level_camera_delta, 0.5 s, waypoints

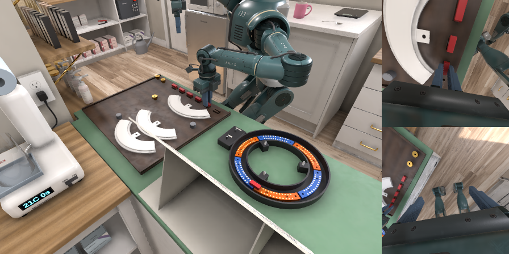R -79 325 1159, 0 100 0, -4 0 100, 110. L 42 527 773, 0 100 2, 74 -1 67, 12. Base. Camera 559, -3 65 76, 100 5 0

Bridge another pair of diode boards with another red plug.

L502472493499503501488 B500500500
